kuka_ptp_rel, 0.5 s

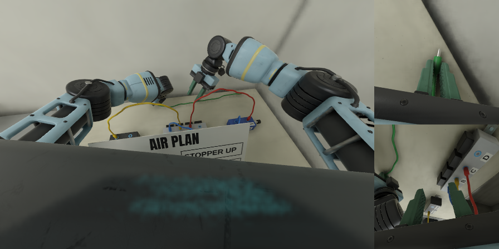R joints 93 8 -84 56 107 -81 -94, 531 19 176, -20 40 -89, -67 -72 -17, 40. L joints 86 15 -107 50 58 -76 -66, 623 267 17, 25 50 -83, 90 -43 1, 12. Torso joints 509. Base. Head 6 55. Camera 95 7 573, 56 6 -82, 10 -100 0

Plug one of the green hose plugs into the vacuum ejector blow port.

R: PTP_REL {A1 1.30, A2 -1.86, A3 -2.55, A4 -2.55, A5 -4.74, A6 0.98, A7 -1.37}
L: PTP_REL {A1 3.13, A2 2.95, A3 2.05, A4 2.92, A5 6.31, A6 -3.50, A7 -7.01}
L: GRIP(0.0)
